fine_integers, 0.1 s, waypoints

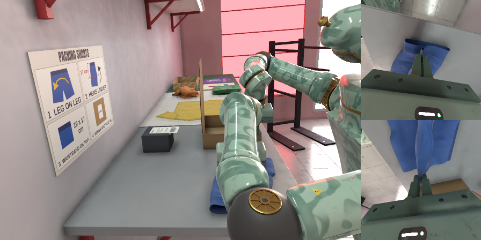R 414 -192 97, 3 -24 -97, 100 9 1, 8. L 451 62 63, 1 -13 -99, 100 8 0, 3. Base. Camera 447 677 435, 22 -93 -29, -98 -21 -7
41358,-19224,9742,19914,21762,-2290,766,45115,6152,6275,20628,22345,-1427,298,0,0,0

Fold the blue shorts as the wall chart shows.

39726,-19365,7688,19916,21722,-2280,637,44279,6028,5319,20568,22288,-1510,0,14,33,1
